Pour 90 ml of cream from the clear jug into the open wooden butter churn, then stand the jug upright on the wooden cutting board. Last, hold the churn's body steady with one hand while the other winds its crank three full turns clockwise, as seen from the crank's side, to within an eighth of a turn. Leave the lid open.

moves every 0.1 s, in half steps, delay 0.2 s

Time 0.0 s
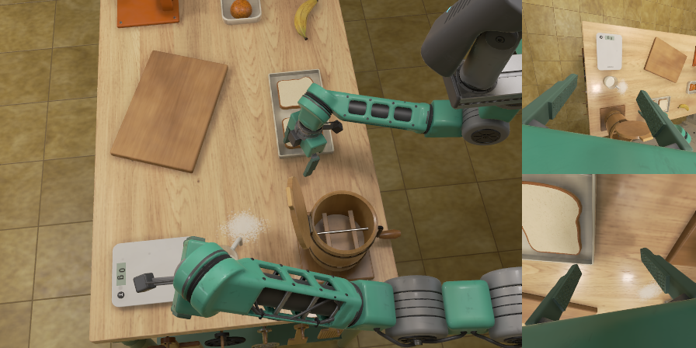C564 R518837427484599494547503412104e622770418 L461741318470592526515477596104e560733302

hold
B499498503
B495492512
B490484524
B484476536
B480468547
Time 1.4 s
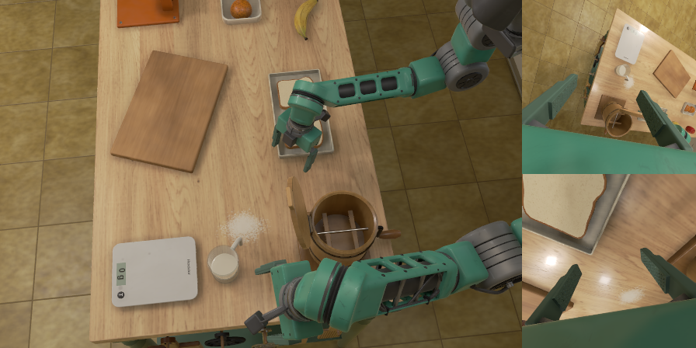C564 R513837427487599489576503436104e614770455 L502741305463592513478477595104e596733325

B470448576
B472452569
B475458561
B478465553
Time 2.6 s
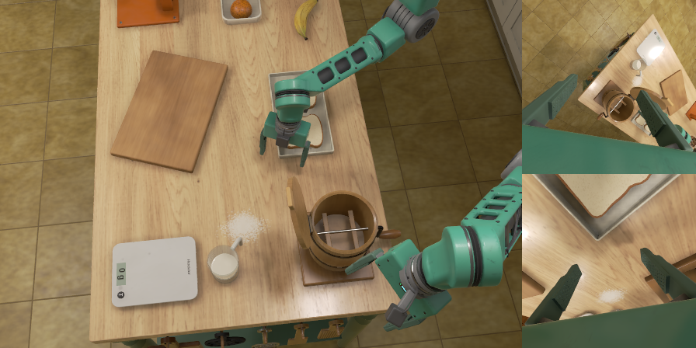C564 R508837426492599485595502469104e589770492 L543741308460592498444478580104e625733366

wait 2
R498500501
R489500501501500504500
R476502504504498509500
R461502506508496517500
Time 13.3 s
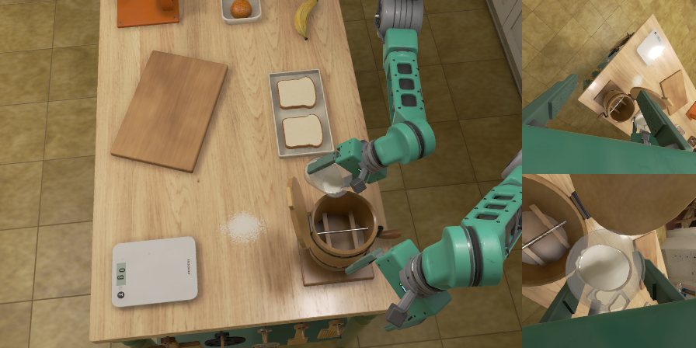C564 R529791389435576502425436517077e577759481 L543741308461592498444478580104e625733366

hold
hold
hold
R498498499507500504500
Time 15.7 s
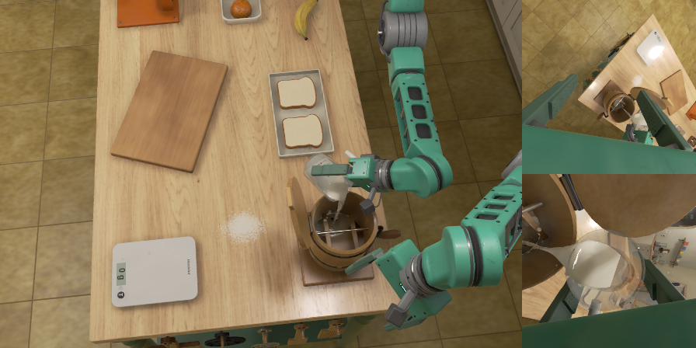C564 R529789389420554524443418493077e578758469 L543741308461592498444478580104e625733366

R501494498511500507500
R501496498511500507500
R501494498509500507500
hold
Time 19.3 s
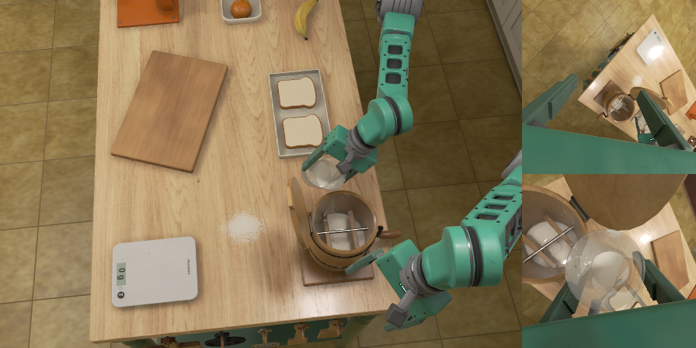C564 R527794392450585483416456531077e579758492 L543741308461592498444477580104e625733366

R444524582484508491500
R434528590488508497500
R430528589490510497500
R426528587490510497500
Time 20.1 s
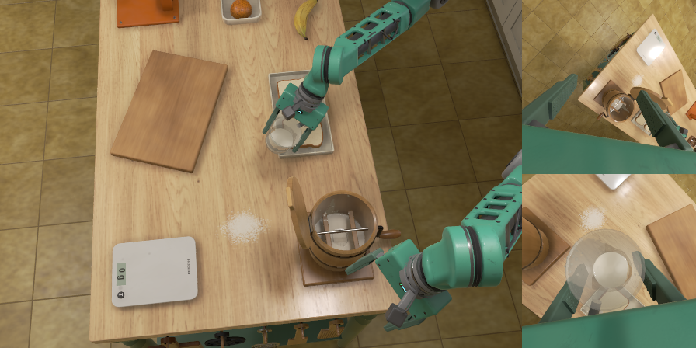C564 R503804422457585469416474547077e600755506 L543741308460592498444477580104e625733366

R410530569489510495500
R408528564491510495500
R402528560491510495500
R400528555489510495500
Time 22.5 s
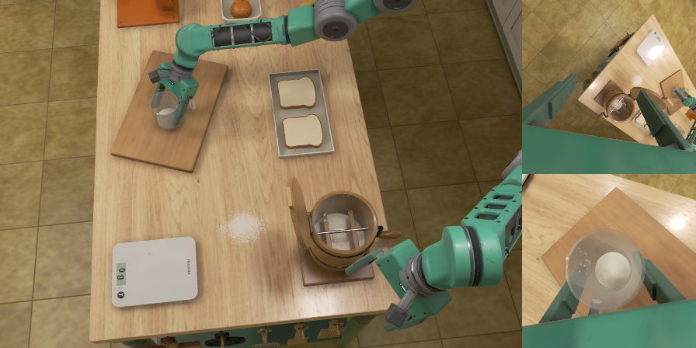C564 R423838460460581457427500568077e539760485 L543741308461592498444478580104e625733366

L500504500498498499500
L501510498497496497500
L503518497495494496500
L504524495491490495500
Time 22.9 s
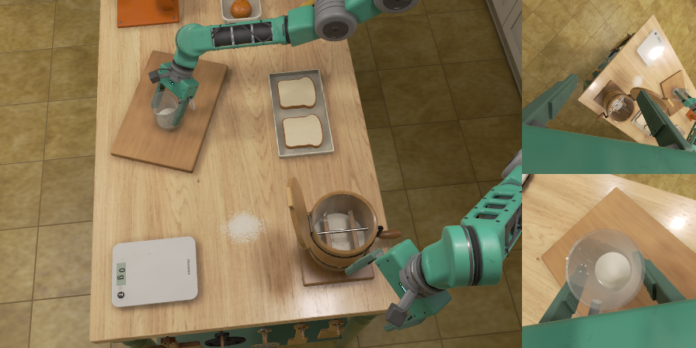C564 R423838460460581457427500568077e539760485 L543741308461592497443478580104e625733366

L506532493488486492500
L508540492484482491500
L515540483477480492500
L522540473470480490500
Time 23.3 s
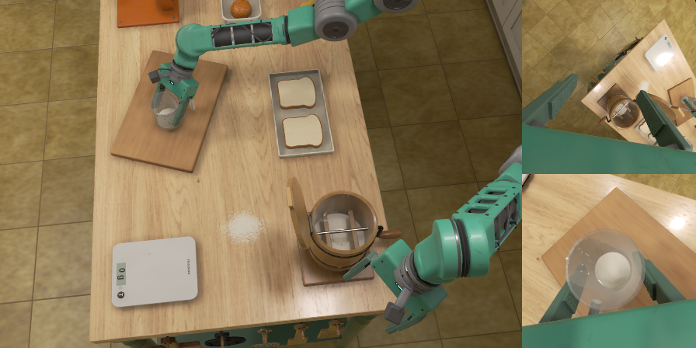C564 R423838460460581457427500568077e539760485 L544747307465593488437486576104e626736369

L527530462463482490500
L532520453460486489500
L536508446455488490500
L539496440453490489500
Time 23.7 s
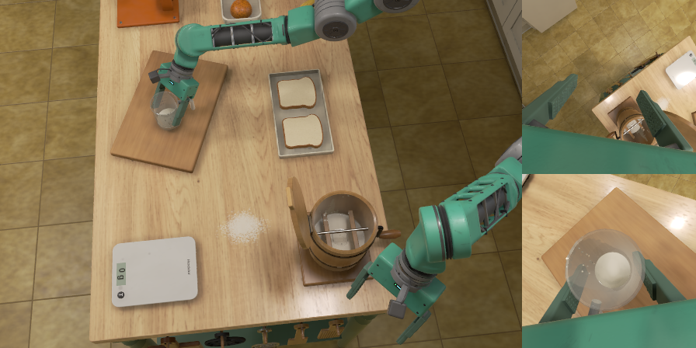C564 R423838460460581457427500568077e539760485 L548754301474590465427506568104e628743375

L540484438449494488500
L540468438446496485500
L537456440442498484500
L536444444440502483500
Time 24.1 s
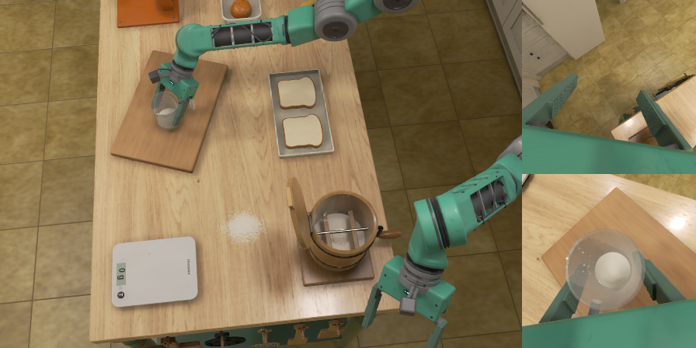C564 R423838460460581457427500568077e539760485 L556752290483575436425532558104e631750380

L534434453438504483500
L527422464437508480500
L519416476437510479500
L511410491436512476500
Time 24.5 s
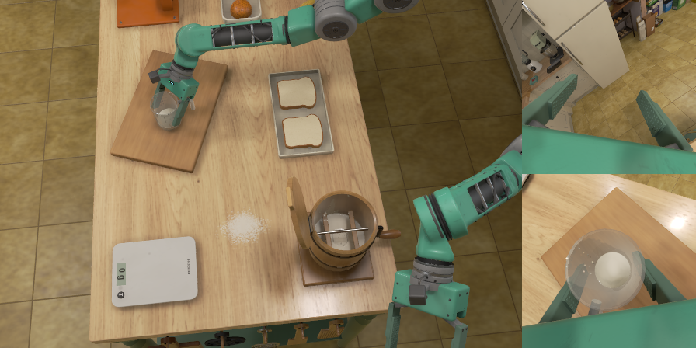C564 R423838460460581457427500568077e539760485 L563740279489545411431561539104e636755385

L502406507434516476500e537518531
Re498498499 L491406525433520473500e541514532
L480410542434522469500
L469422560436524468500
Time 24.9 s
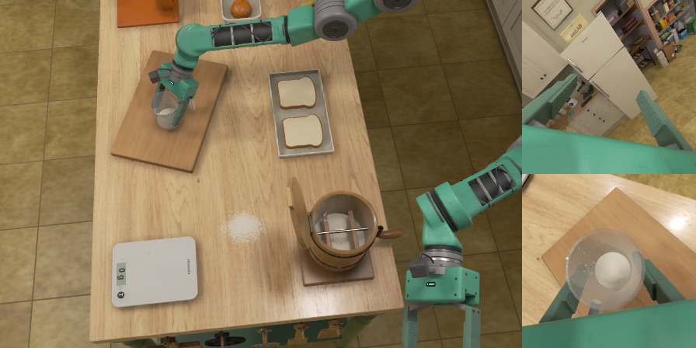C564 R423838460460581457427500568077e539759485 L564722278484505401446583513104e642760390

L458430576437526464500
L450446590438530460500
L443462602441532459500e543512531
Re498502499 L439484614442534455500e547506534
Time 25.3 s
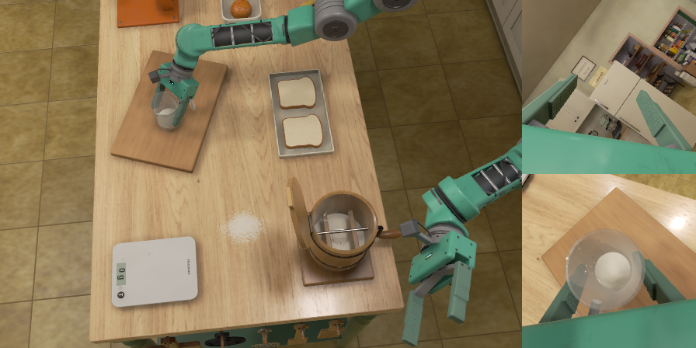C564 R423838460460581457427500568077e539759485 L558707291465470411466592482104e650763396

L438506620446536454500
L438530626449536451500
L444548628452536447500
L450568629455536444500
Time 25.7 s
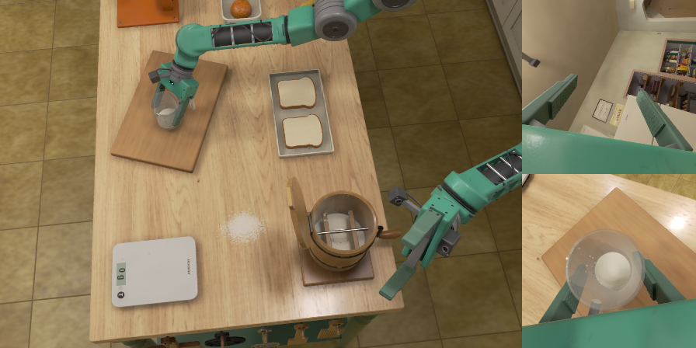C564 R423838460460581457427500568077e539759485 L546705313436456437486587453104e659765402

L462588624460536443500e546496529
L472604617462536442500e542502528
L487618606467534441500e541502526
L501628600467532439500e539498525
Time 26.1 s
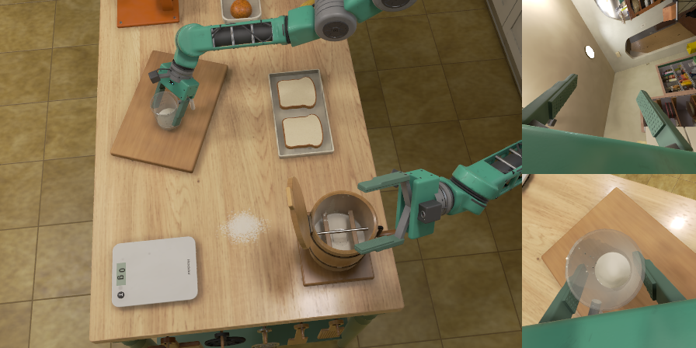C564 R423838460460581457427500568077e539760485 L537719338410471467503571430104e668765409

L517632590471528440500e537496525
L531634577473526441500
L546634567475524439500
L557628555479522442500
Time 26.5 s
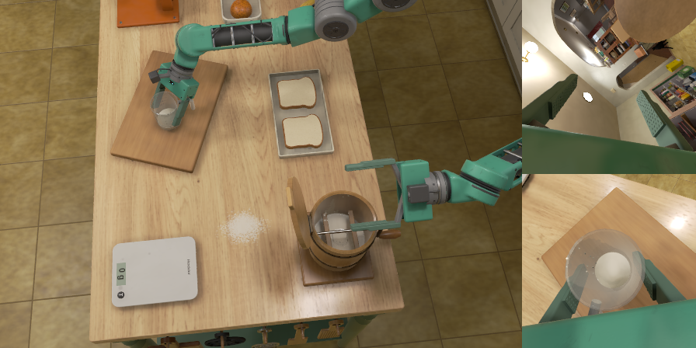C564 R423838460460581457427500568077e539760485 L538745358401506489512551415104e676765414

L566620545481520443500
L575614537482518445500
L581604529483516448500
L585592522485514450500
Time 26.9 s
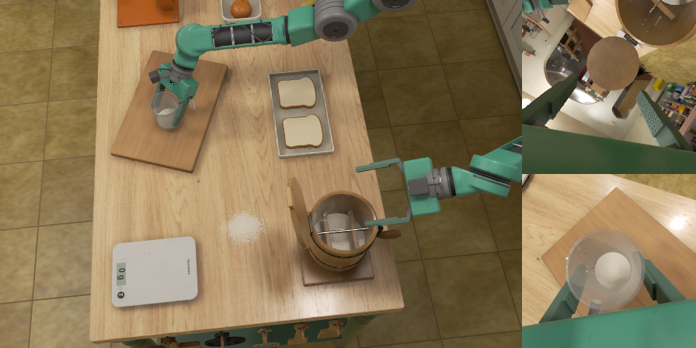C564 R423838460460581457427500568077e539760485 L549770368410543499516532406104e683763418

L585580515486512453500
L584570511488510455500e520494512
L579558505488510461500e516496511
L576548502489508464500e516494509
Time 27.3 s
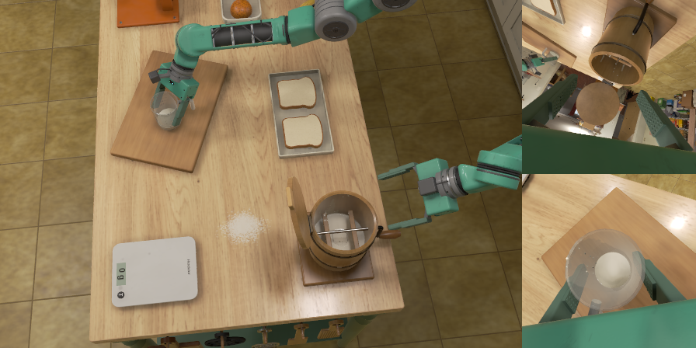C564 R423838460460581457427500568077e539760485 L566788372429571501515516402104e689760422

L570540501490506468500e514492508
L562532501491504473500e513492506
L554526498492504475500e509494505
L544518498495504480500e505496504
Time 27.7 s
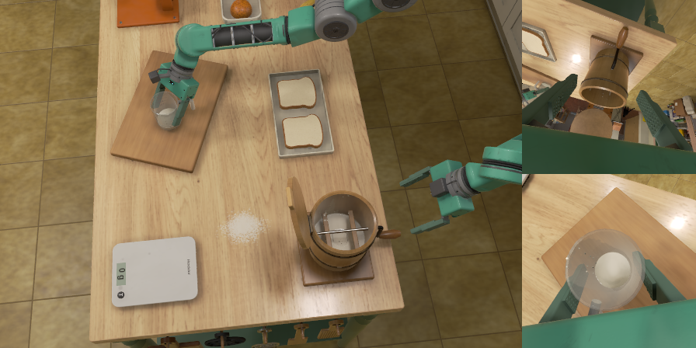C564 R423838460460581457427500568077e539760485 L581797373447585498513506401104e692759424

L534512497495502486500e505496504
L523510498498502491500e503498503
Le502500501
L502502499499500498500
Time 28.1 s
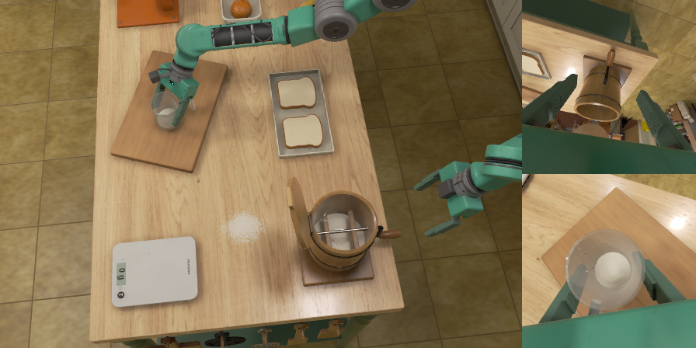C564 R423838460460581457427500568077e539760485 L589800372458591496511500401104e694758425

hold
hold
hold
hold
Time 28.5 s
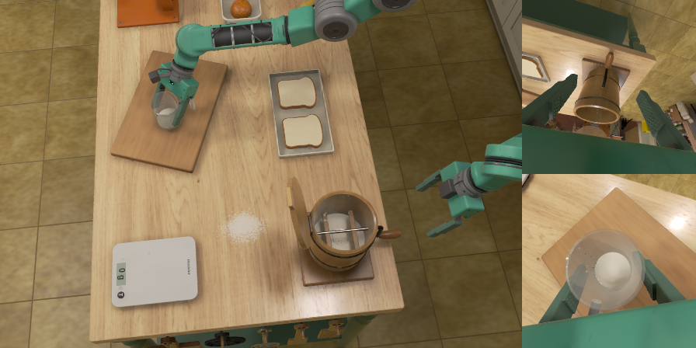C564 R423838460460581457427500568077e539760485 L590800372460591495511500401104e695757425

hold
hold
hold
R500500500
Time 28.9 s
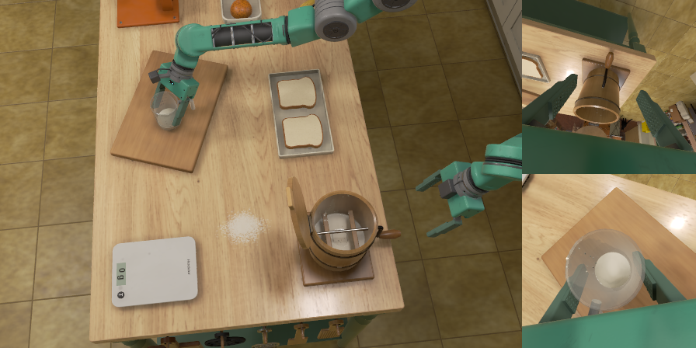C564 R423838460460581457427500568077e539760485 L590800372460591495511500401104e695757425

hold
hold
hold
hold
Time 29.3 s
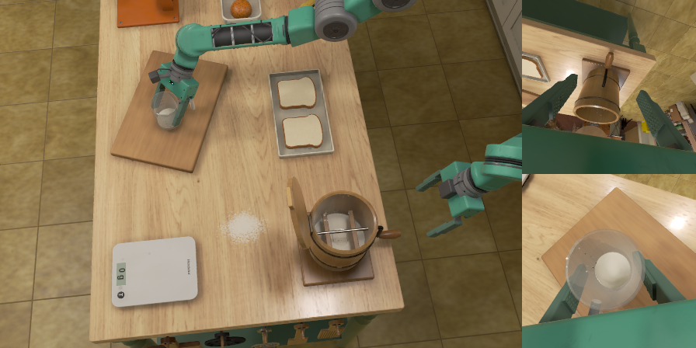C564 R423838460460581457427500568077e539760485 L590800372460591495511500401104e695758425

hold
hold
hold
R500500500500500500527
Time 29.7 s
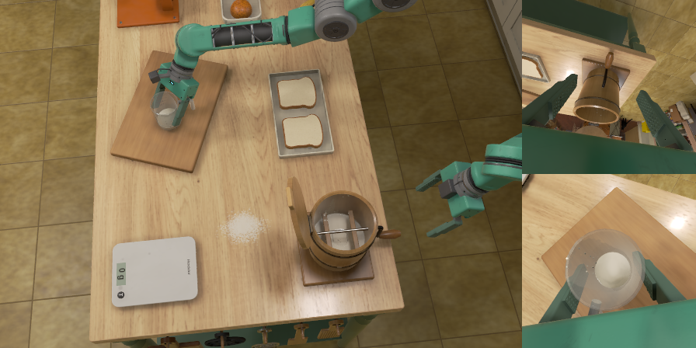C564 R423838460460581457427500568077e539760485 L590800372460591495511500401104e695758425

hold
hold
hold
hold
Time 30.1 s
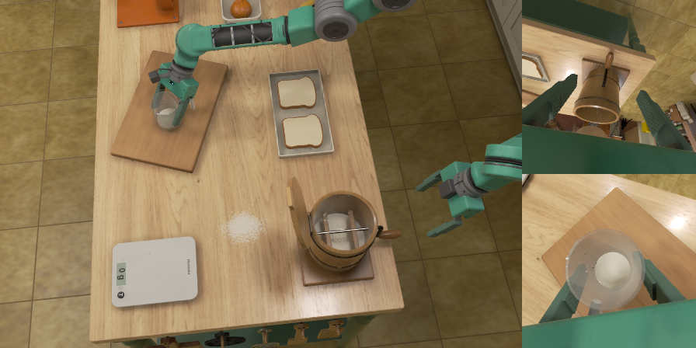C564 R423838460460581457427500568077e539760485 L590800372460591495511500401104e695757425

hold
hold
hold
R502498501 L500500500500500500460
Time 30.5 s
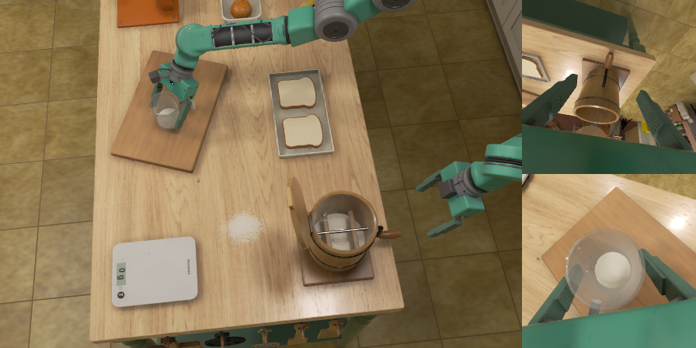C564 R423838460460581457427500568101e539760485 L590800372460591495511500401104e695757425

R507488506 L500504500500500500460
R513474514 L499508498500500500460
R522454525 L498512499
R531438531 L496512499
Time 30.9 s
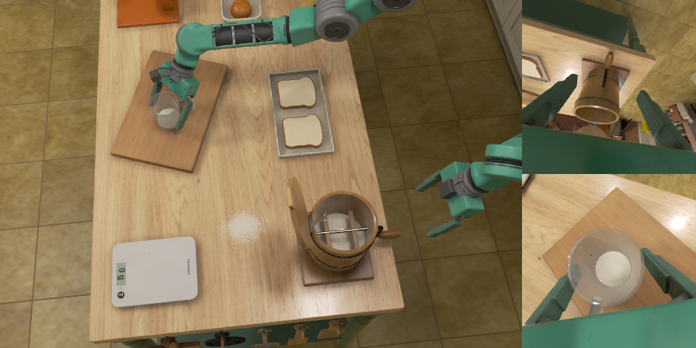C564 R424836461460581457427500568104e540760485 L590801372460591495511500401104e695758425

R541428530 L498512499500500500460
R551424518501500498460 L498512499500500500464
R566420495501502498460 L496516499
R580416474501502498460 L494522500
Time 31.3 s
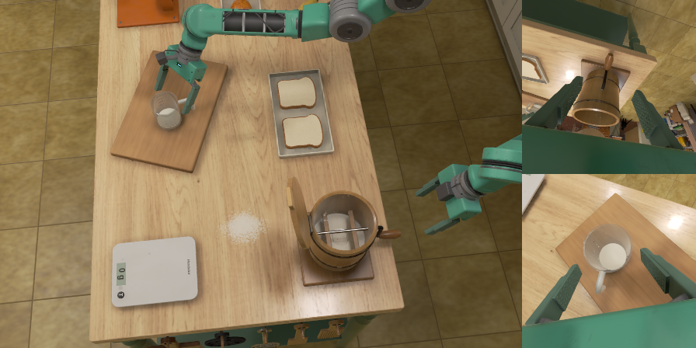C564 R431824466460581457427500568104e548762486 L589803372460591495511500401081e694758425

R591420457501504498500 L494526500
R593424449501504496460 L494524498
R597428442501504496460 L494526498502500501500
R600432438501502496460 L494526498
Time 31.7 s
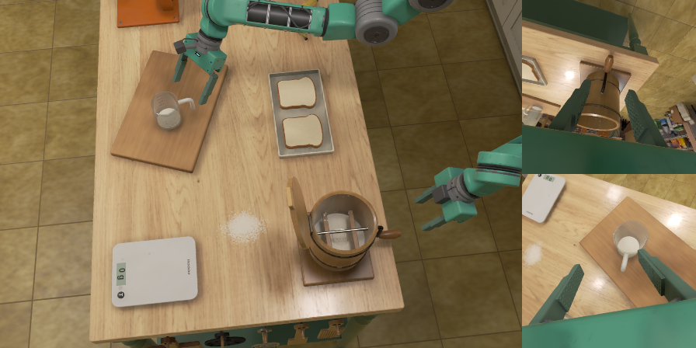C564 R446808461460582459429500570090e564763484 L588808372460591495511500401058e694759425

R601438435501504496465 L494528500
R602444433503504497500 L492530500
R603450429502504499500 L490532499
R604456425501504498500 L492534500
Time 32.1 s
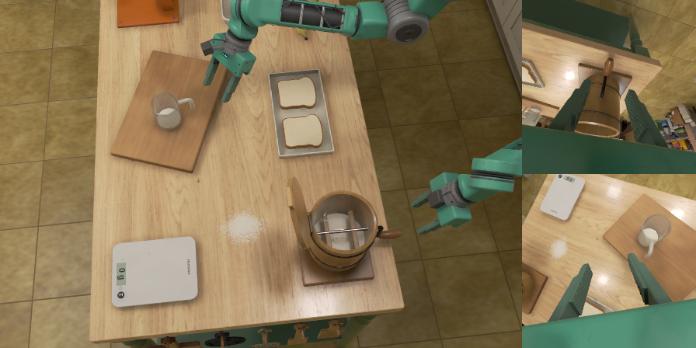C564 R466795449460583461431500572056e581762484 L587813372460591496511500401058e693760424

R605466421501504496500 L492532500
R603474419501504496500 L492532500
R603484414501504496500e522496556 L492528500e497502497
R601494414501506496500e501502556 L494526498e497504497
